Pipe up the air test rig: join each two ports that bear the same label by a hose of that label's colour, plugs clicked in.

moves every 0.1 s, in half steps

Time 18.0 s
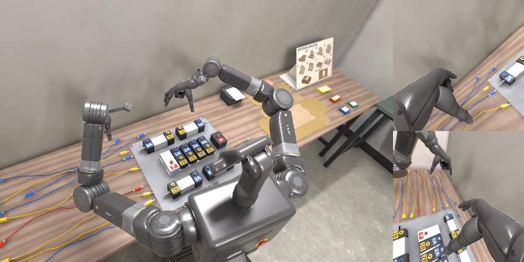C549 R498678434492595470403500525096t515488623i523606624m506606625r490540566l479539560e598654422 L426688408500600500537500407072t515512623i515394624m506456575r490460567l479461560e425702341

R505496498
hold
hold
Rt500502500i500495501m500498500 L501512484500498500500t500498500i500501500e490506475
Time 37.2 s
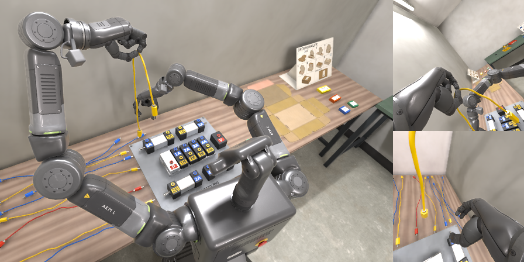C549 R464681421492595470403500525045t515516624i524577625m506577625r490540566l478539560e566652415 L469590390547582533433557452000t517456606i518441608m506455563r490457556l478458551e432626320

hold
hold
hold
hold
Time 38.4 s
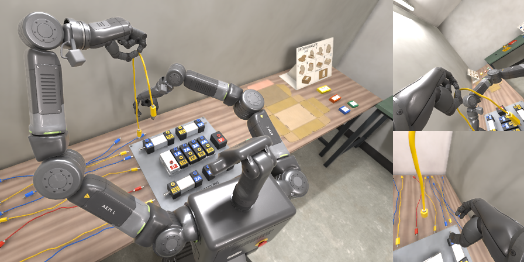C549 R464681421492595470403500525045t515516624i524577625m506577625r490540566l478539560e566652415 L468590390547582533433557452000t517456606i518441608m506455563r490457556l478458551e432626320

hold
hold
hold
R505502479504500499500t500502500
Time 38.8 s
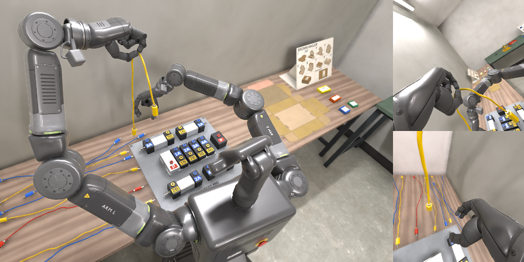C549 R464681421492595470403500525045t515517624i524577625m506577625r490540566l478539560e566652415 L468590390547582533433557452000t517456606i518441608m506455563r490457556l478458551e432626320

R506504458506500500500t500506500i500497500m500498500r500500499l500500499
R505504443509500499500t500501500i500499500r499500500l501500500
R505504438509500499500
R499500441506500500500t500498500
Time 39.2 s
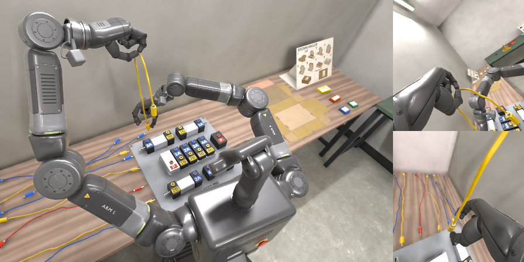C549 R464683410493597476403499525042t515519624i524575625m506575625r490540566l479539560e569649415 L469590390547582533433557452000t517456606i518441608m506455563r490457556l478458551e432626319

R496494450504500501500e498474489
R492490455e492476487
R493488459r501500500
R495490466
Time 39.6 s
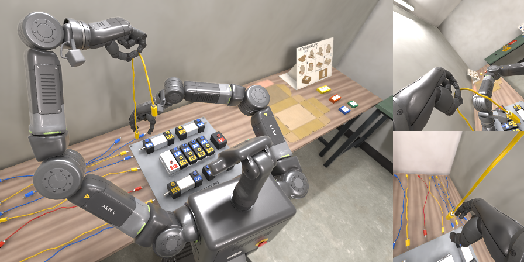C549 R463681401493597477403499525042t515518624i524575625m506575625r490540566l479539560e568645413 L468590390547582533433557452000t517456606i518441608m506455563r490457556l478458551e432626320

R497490473
R496492480
R499494485
R501496490
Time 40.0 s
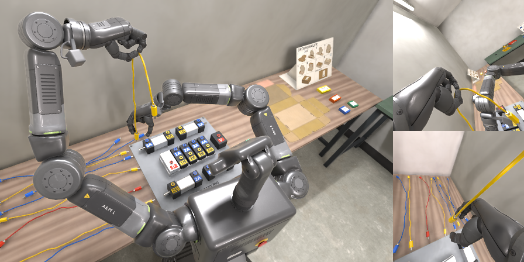C549 R462680397493597477403499525042t515518624i524575625m506575625r491540566l479539560e567643412 L468590390547582533433557452000t517456606i518441608m506455563r490457556l478458551e432626320

hold
hold
hold
hold
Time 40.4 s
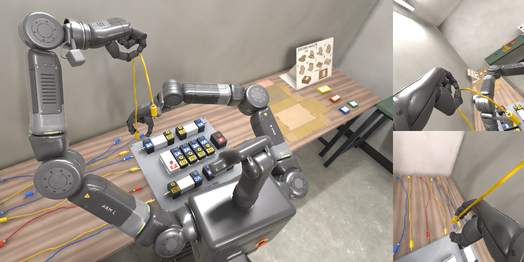C549 R462680397493597477403498525042t515518624i524575625m506575625r491540566l479539560e567643412 L469590390547582533433557452000t517456606i518441608m506455563r490457556l478458551e432626320

hold
hold
hold
hold
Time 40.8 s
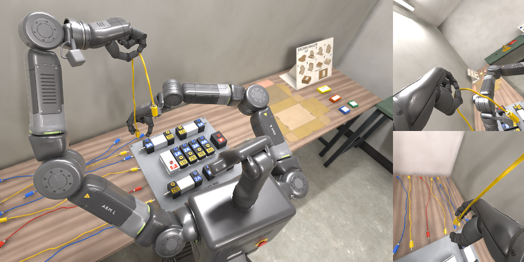C549 R462680397493597477403498525042t515518624i524575625m506575625r491540566l479539560e567643412 L469590390547582533433557452000t517456606i518441608m506455563r490457556l478458551e432625320

hold
hold
hold
hold
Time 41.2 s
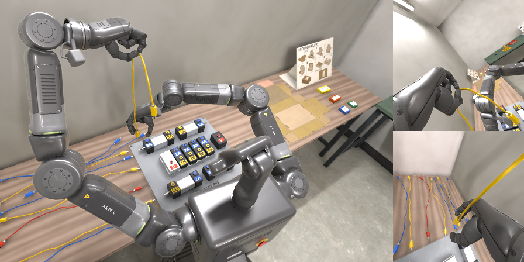C549 R462680397493597477403499525042t515518624i524575625m506575625r491540566l479539560e567643412 L469590390547582533433557452000t517456606i518441608m506455563r490457556l478458551e432626320

hold
hold
hold
hold
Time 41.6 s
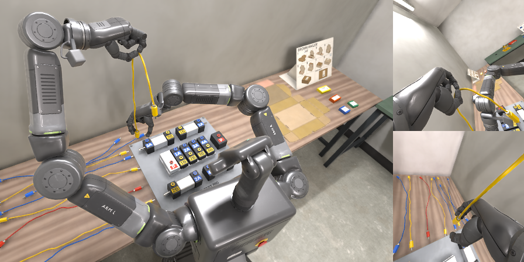C549 R462680397493597477403499525042t515518624i524575625m506575625r491540566l479539560e567643412 L468590390547582533433557452000t517456606i518441608m506455563r490457556l478458551e432626320

hold
hold
hold
hold
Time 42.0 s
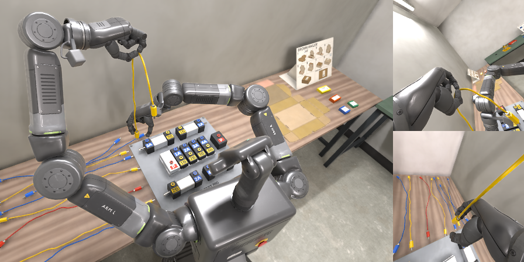C549 R462680397493597477403498525042t515518624i524575625m506575625r491540566l479539560e567643412 L468590390547582533433557452000t517456606i518441608m506455563r490457556l478458551e432626320

hold
hold
hold
hold
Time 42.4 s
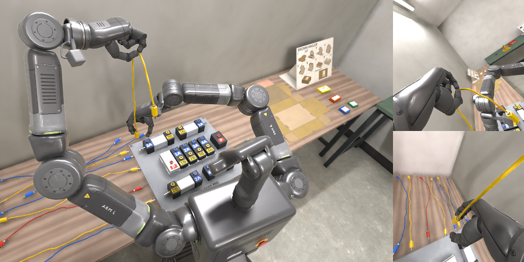C549 R462680397493597477403498525042t515518624i524575625m506575625r491540566l479539560e567643412 L468590390547582533433557452000t517456606i518441608m506455563r490457556l478458551e432626320

hold
hold
hold
hold
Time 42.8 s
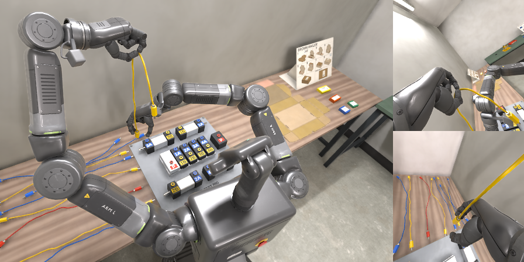C549 R462680397493597477403498525042t515518624i524575625m506575625r491540566l479539560e567643412 L469590390547582533433557452000t517456606i518441608m506455563r490457556l478458551e432626320

R497500501t500505500i500495500m500495500
R491502501498500499500
R489504502t500505500i500495500m500495500
R490502503497500501500t500504500i500495500m500495500
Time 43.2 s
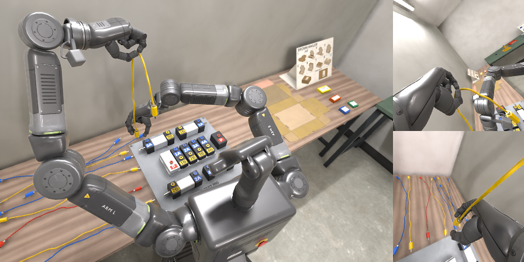C549 R459681398493597476403499525032t515523624i524570625m506570625r491540566l479539560e565644411 L468590390547582533433557452000t517456606i518441608m506455563r490457556l478458551e432626320

Rt500504500i500495500m500495500
Rt500504500i500495500m500495500
R503498497t500504500i500495500m500495500
R503498499t500504500i500495500m500495500
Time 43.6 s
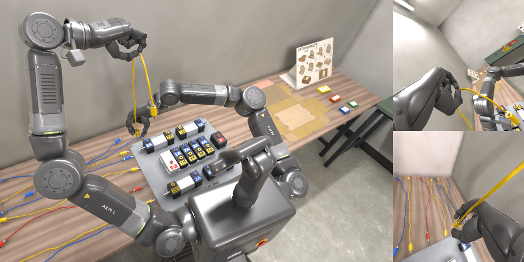C549 R459681398493597476403499525020t515528624i524563626m506563625r491540566l479539560e564645411 L469590390546582533433557452000t517456606i518441608m506455563r490457556l478458551e432625320

Rt500505500i500495500m500495500
Rt500505500i500495500m500495500
Rt500505500i500495500m500495500
Rt499500500i500494500m501500500
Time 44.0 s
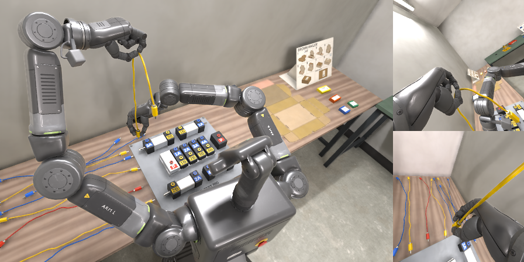C549 R459681398493597476403499525011t515532625i524557626m506559626r491540566l479539560e564645411 L468590390547582533433557452000t517456606i518441608m506455563r490457556l478458551e432625320

Ri500494500
Rt500500499i500494499m500500499
Rt501511497i499497498m499494498r500500499l500500499
Rt502518495i498495497m499491497r500500497l500500497
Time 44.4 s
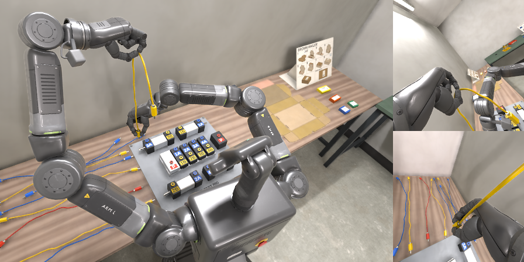C549 R459681398493597476403499525008t515532624i524553625m506559625r491540566l479539559e564645411 L469590390547582533433557452000t517456606i518441608m506455563r490457556l478458551e432625320

hold
Rt501516495i498493497m500491496r500500497l501500497
Rt500515495r500500497l501501497
hold
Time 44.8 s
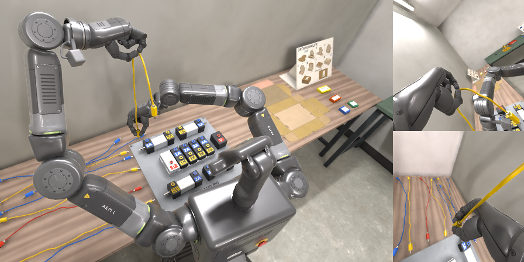C549 R459681398493597476403499525007t516534624i523553625m507558626r491540561l479540555e564645411 L468590390547582533433557452000t517456606i518441608m506455563r490457556l478458551e432626320

Rr499500497l500500498
Rr499500497l500500498
hold
hold
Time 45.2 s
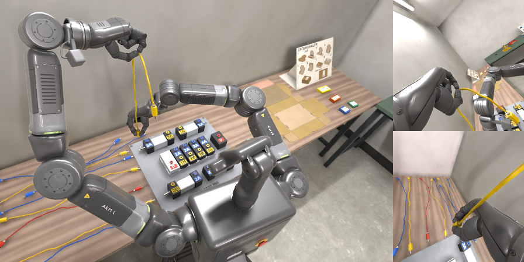C549 R459681398493597476403499525007t516534624i523553625m507558626r490540559l479540553e564645411 L468590390547582533433557452000t517456606i518441608m506455563r490457556l478458551e432625320

Rt499515495r500501498l500501499
hold
R508502507 L504506506
R520512522502502501500i499494498r500501499l500501499 L505518517e489520513
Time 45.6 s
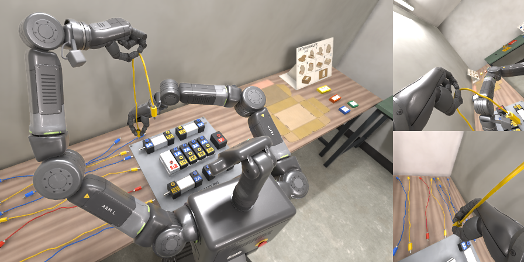C549 R460682399493597476403499525007t515534624i523553625m507558626r490541557l478541552e564645412 L469591391546582533433557452000t517456606i518441608m506455563r490457556l478458551e432626320

R534524543504504499500 L506536532e483530519
R545534564504506499500 L509550548
R553542573504506499500t499515495r500502499 L512558557500498500500
R556544577504506499500e551524524 L515562560499496502500
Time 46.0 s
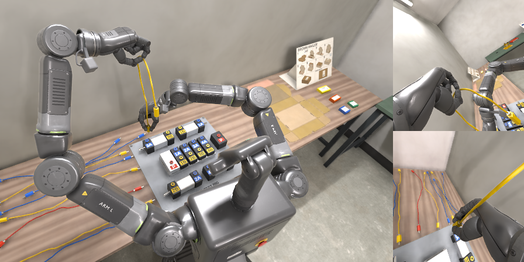C549 R468690413492597479404498529007t515534624i523553625m507558626r490542556l478542551e573649417 L470602401546582533434557451000t517456606i518441608m506455563r490457556l478458551e429632324

R556544577506506500500e548522521 L518562559499496502500
R556542577506506500500e548524519 L519560560499494502500
R556544577504506499500 L523556563499494502500
R556544577505506498500 L526556564499494502500
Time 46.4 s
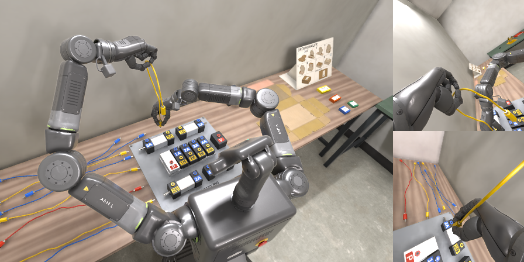C549 R479700429491598483406497533007t515534624i523553625m507558626r490543556l478542551e584655421 L473615415544583534435556448000t517456606i518441608m506455563r490457556l478458551e427636328

R555546578507506498500 L528556567499492502500
R554544576506506500500 L532554566499490502500
R555542574506506500500e533528509 L534552567499490504500
R556542577506506500500e532526507 L538552566497490503500
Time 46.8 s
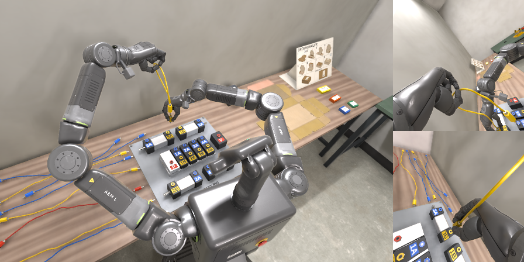C549 R490709446491599488407496537007t515534624i523553625m507558626r490543556l478542551e592662424 L479627430540584536437553443000t517456606i518441608m506455563r490457556l478458551e429638335

R556544577506506500500i499495498m499490495 L540552569497488503500
R554550576504506499500 L542554569499486504500
R546560563504506499500 L537564559499486504500
R533570545504504499500 L526574541497486503500
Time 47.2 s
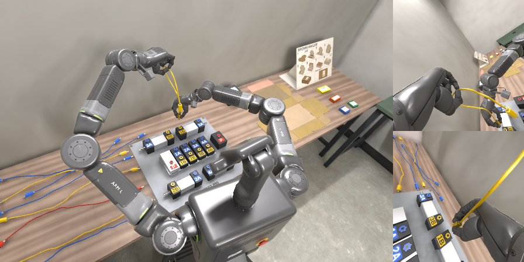C549 R500722462491599491409495541007t515534624i524553625m506558625r490543556l478542551e598669425 L486640444534586537442551436000t517456606i518441608m506455563r490457556l478458551e433639342

R517572523e501536503 L514574520497486503500
R506562506 L505564504499488502500
R501548498 L499550496499492502500
R501538498 L499538496499494502500
